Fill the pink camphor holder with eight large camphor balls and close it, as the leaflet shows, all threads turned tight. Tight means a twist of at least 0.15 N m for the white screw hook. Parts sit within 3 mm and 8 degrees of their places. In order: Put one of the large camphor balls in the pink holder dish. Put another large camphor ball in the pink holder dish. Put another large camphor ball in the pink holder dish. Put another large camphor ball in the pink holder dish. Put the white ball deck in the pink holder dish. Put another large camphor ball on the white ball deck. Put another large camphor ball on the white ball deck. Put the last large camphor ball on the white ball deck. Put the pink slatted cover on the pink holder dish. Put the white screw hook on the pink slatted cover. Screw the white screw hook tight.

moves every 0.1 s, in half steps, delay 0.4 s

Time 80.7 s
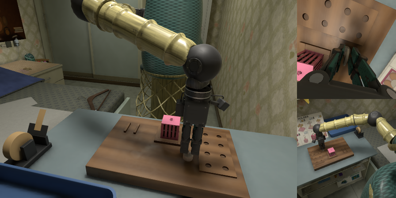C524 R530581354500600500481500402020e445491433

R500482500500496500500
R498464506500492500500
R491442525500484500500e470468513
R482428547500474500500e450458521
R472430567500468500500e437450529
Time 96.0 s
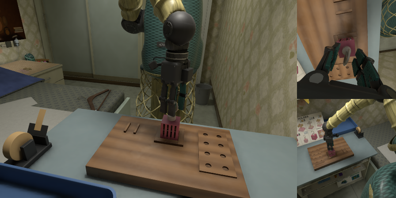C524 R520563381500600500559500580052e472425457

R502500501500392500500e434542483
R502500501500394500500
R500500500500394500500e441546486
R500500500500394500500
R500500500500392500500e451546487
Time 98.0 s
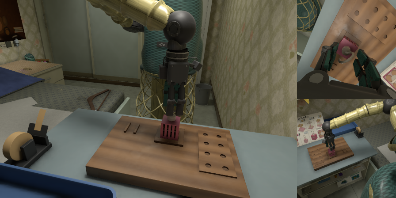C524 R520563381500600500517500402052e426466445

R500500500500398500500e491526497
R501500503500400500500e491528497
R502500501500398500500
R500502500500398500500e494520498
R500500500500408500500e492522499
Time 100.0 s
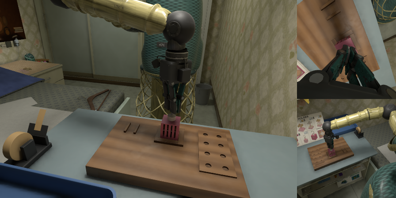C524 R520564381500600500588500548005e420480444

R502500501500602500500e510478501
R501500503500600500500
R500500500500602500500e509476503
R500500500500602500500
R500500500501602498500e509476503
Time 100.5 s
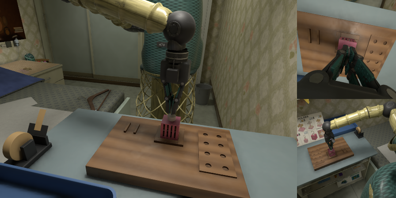C524 R520564381500600500591500458004e422475444

R500500500501600498500
R502500501500600500500e514474503
R502500501500602500500
R502500501500602500500e518470504
R500500500501602498500
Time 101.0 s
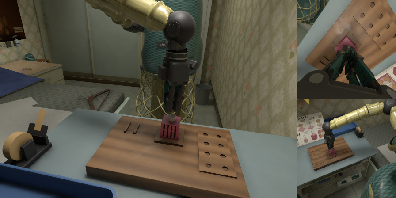C524 R520564381500600500516500401004e425467445

R500500500501602498500e519468507
R500500500500602500500
R502500501500600500500e528464505
R502500501500600500500e525466507
R500500500500602500500e529464508
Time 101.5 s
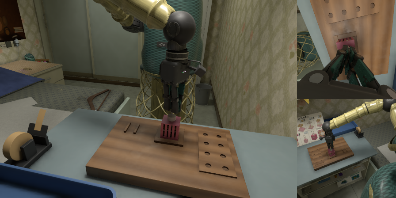C524 R520564381500600500428500431004e430459446

R500500500500600500500
R500500500500600500500e537460509
R500500500499602502500
R500500500500602500500e545460511
R500500500500600500500
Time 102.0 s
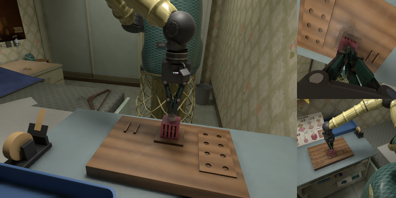C524 R520564381500600500404500530004e440447449

R500500500499600502500e553462512
R500500500501600503500
R500500500501600503500e561462513
R499500502499600502500
R499500502499598502500e569466516
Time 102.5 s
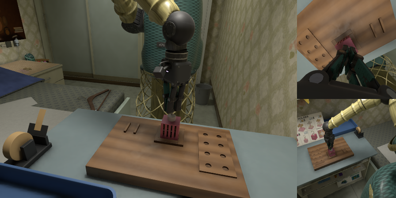C524 R520564381501600500462500592004e450438451

R500500500501580503500
R500500500501558503500
R500500500501532503500e539488509
hold
hold
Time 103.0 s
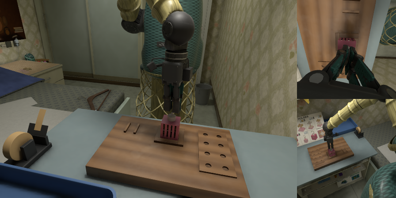C524 R520564381501600499552500586004e465428455

hold
R497500501500498500540
R499500502500494500540
R500500500502482501540
R501500498501466503520
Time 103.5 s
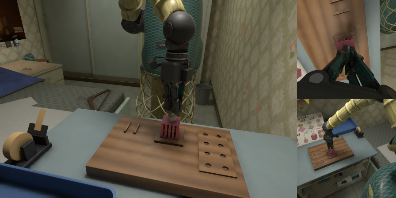C524 R520564381500600500568500574004e473425457

R500500500499436502500
R501500503500406500500e436528484
R500500500501394498500
R498500499501394498500e430540482
R502500501500394500500e436542484
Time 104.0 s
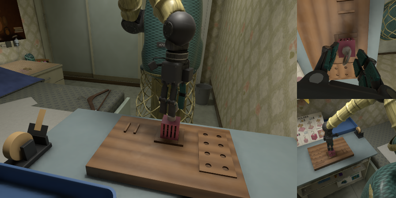C524 R520564381500600500551500586052e470426456

R502500501500392500500
R500500500500392500500e444544485
R500500500500394500500
R500502500500394500500e451544489
R500500500500392500500
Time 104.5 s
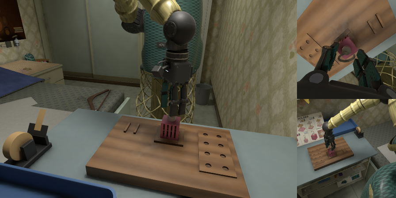C524 R520564381500600500454500589052e453435452

R500500500500392500500e458544492
R500500500500392500500
R500502500500392500500e465544492
R502500501500394500500
R501500503500396500500e472538495
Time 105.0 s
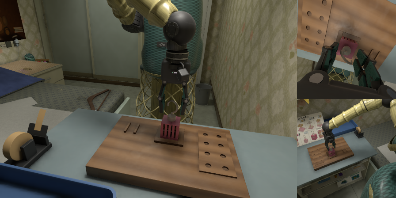C524 R520564381500600500400500507052e439447448

R502498501500398500500
R500502500500398500500e479536495
R500500500500398500500
R500500500500398500500e480534495
R500498500500396500500
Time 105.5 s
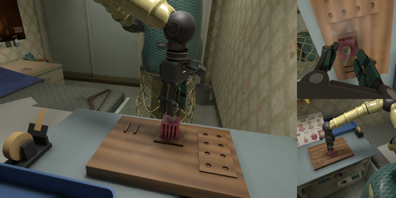C524 R520564381500600500442500418052e430459446

R502502501500396500500e484532497
R502500501500398500500
R500500500500398500500e486530497
R500498500500400500500
R499502502500398500500e488526498
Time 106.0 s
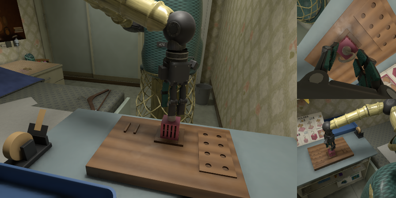C524 R520564381500600500537500407052e425467445

R502500501500398500500
R502500501500398500500e490524499
R500500500500398500500
R500500500500406500500e492522499
R500500500500426500500
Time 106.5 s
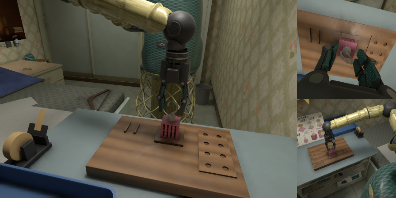C524 R520564381500600500598500479052e422475444

R500500500500450500500
R500500500500476500500
R500500500
hold
hold
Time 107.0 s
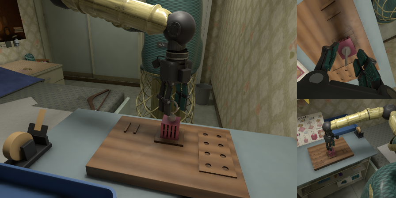C524 R520564381500600500582500558052e420480444

R500500500500502500460
R500500500500506500460
R500498500500514500460e498506499
R502498501500528500467
R502500501500558500500
R500500500500586500500e506482502
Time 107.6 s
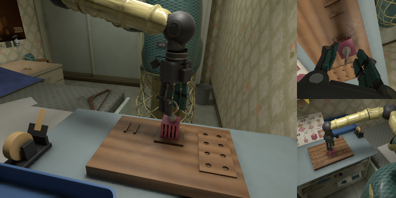C524 R520564381500600500578500562050e420480444

R500500500500596500500
R500500500500600500500e506480502
R499500502500600500500e506482502
R500500500500602500500e508478503
R500500500500602500500e510478501
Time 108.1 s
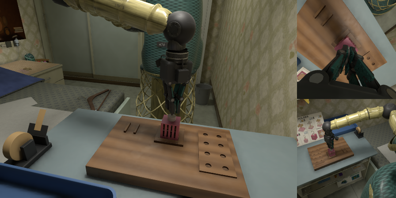C524 R520564381500600500597500524004e421478444

R502500501499600502500
R502500501501598503500e514472503
R500500500502600501500
R500500500500602500500e511474504
R499500502500600500500
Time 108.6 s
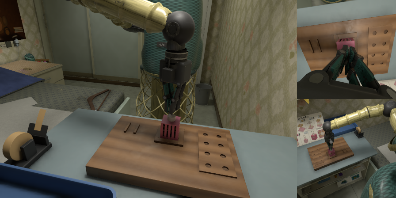C524 R520564381501600500574499433004e423473444

R499500502500600500500e516470503
R500502500502600501500
R500502500502600501500e525468502
R500502500502602501500e522470503
R499500502502600501500
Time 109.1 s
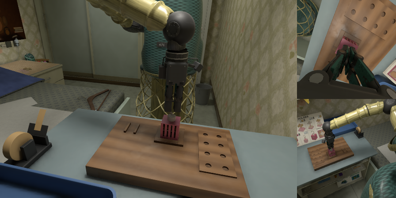C524 R520564381500600500488500401004e427464445

R499502502502598501500e528464505
R501502503501600503500e528468505
R502502501502602501500
R500502500502600501500e535462508
R499502502502596501500
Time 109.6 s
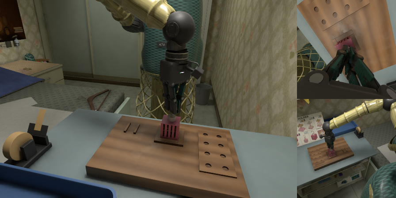C524 R520564381501600500412500453004e432455447

R499502502500578500500e532468507
R499502502500558500500
R500502500502532501500
hold
hold
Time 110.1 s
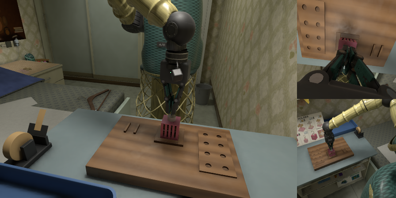C524 R520564381501600500411500545004e442445449

R499500502500500500500
hold
hold
R502502501500496500540
R500502500500492500540e495510496
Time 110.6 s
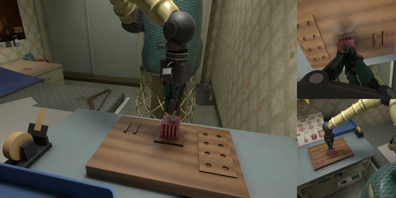C524 R520564381500600500426500568004e445441450

R500500500500482500540e489514496
R500498500500468500530
R500498500500440500500e475526493
R502500501500414500500
R500502500500404500500e465540490
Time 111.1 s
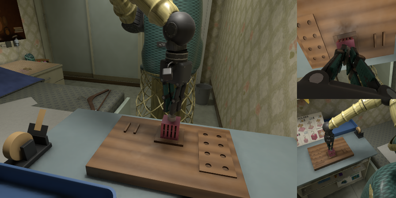C524 R520564381500600500425500566022e445442450

R500500500500402500500e465542490
R500500500500402500500e469540491
R500500500500402500500e473538493
R500500500500402500500e475536493
R500500500500402500500e477536494
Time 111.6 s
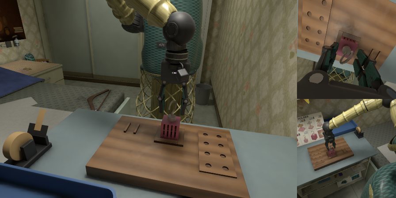C524 R520564381500600500400500509052e437449448

R502500501498402499500
R502500501498402499500e480532495
R499500502500402500500
R500500500500402500500e484530497
R500500500500402500500e484532497
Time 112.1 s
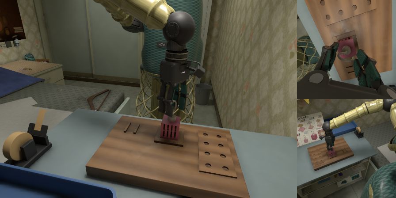C524 R520564381500600501435500424052e430460446

R500500500500404500500
R500500500500422500500e490520499
R502500501498444499500
R500500500498470499500
R500498500500490500500
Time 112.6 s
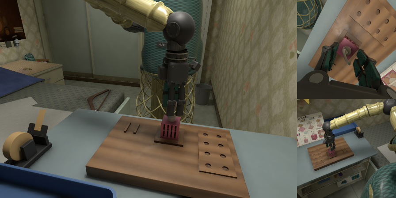C524 R520564381500600500523500403052e425468445

hold
R502500501
hold
hold
R500500500500502500460
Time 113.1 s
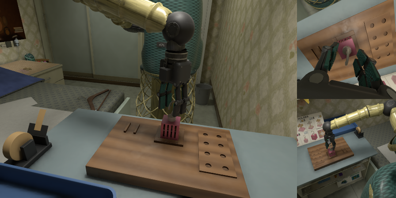C524 R520564381500600500563500422052e423471445

R500500500500506500460
R500500500500514500460e500500500
R502498501500528500474
R502500501500558500500e506488500
R500500500500586500500
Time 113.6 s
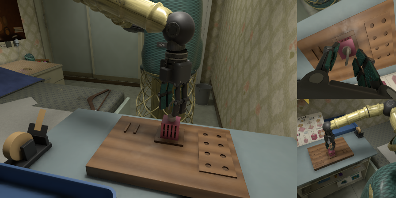C524 R520564381500600500562500422038e423471445

R500500500500598500500e514474503
R499500502500600500500e514476503
R499498502502600501500
R500500500502602501500e520468503
R502500501501602503500e523470502
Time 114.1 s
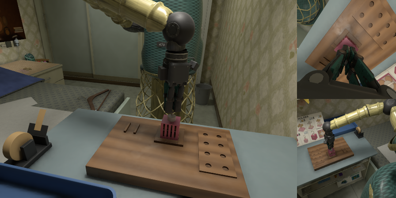C524 R520564381500600500514500401004e425468445

R502498501501604503500
R500500500500606500500e525462507
R500500500500606500500
R500500500502606501500e532462507
R500500500502608501500e532464507
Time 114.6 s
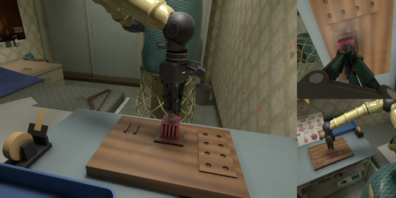C524 R520564381500600500426500433004e430460446

R499500502502606501500
R499500502500606500500e541458510
R502500501502606501500
R500500500502606501500e549460511
R500500500502600501500
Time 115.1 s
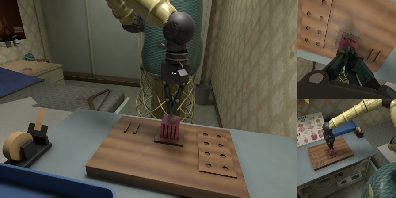C524 R520564381500600500404500528004e438449448

R499500502500586500500e544468509
R500500500499572502500
R500500500501558503500e536480506
R500500500501548503500
R499500502500538500500
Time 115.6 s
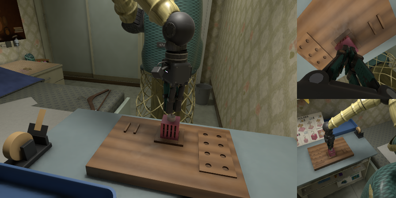C524 R520564381501600500470500595004e450437451

R499500502500528500500
R499500502501520503500
R500500500501514503500
hold
hold
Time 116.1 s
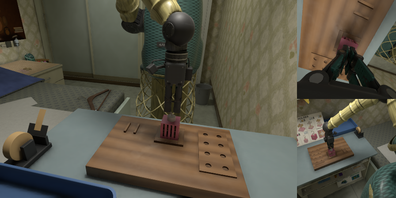C524 R520564381501600499516500599004e458432453

R499500502502502501540
R499500502502502501540
R500498500501502503540
R500494500499500502536
R502482501e492494506
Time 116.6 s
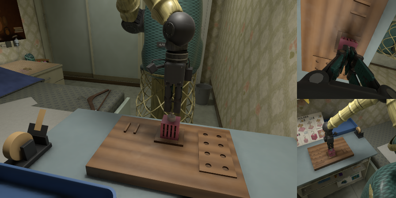C524 R520564381500600500523500597005e461430454

R500466500
R498444499
R500424500e486468527
R502412501e483466530
R500410500e487466531
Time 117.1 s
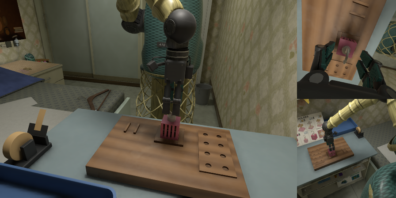C524 R520561381500600500523500597070e461430454

R500418500e490468528
R500430500e492474523
R502448501e494484517
R502466501e497492509
R501484498e499496504
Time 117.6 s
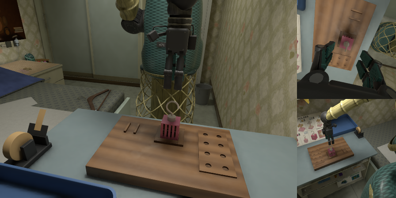C524 R520539381500600500524500597070e457421462

Re500498500
hold
R499500502
hold
hold
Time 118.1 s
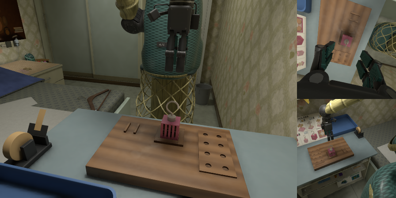C524 R520529381500600500523500597070e455416466

hold
hold
hold
hold
hold
hold
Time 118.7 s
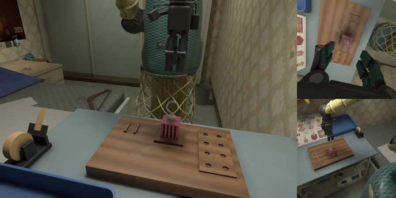C524 R520529381500600500523500597070e455416466

hold
hold
hold
hold
hold
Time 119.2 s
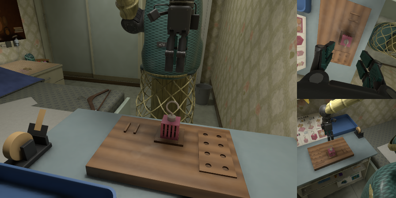C524 R520529381500600500524500597070e455416466

done
